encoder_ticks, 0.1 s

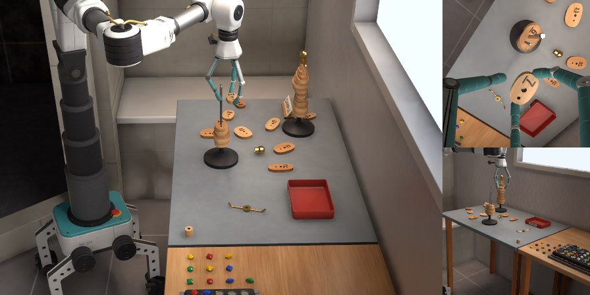R joints 43 92 -41 123 92 -91 46, 397 -491 296, 0 0 -100, 97 -24 0, 52, tips 0 -25 200, 32 17 200, -32 16 200. Torso joints 482. Base. Camera -367 -2156 1285, 34 77 -54, 91 -41 0
2540,3098,1579,3453,3096,1013,2566,52,0,-25,200,32,17,200,-32,16,200,482,0,0,2048

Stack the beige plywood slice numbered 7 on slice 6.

2577,3046,1625,3507,3121,927,2727,37,0,-25,200,9,14,195,-8,14,195,482,0,0,2048
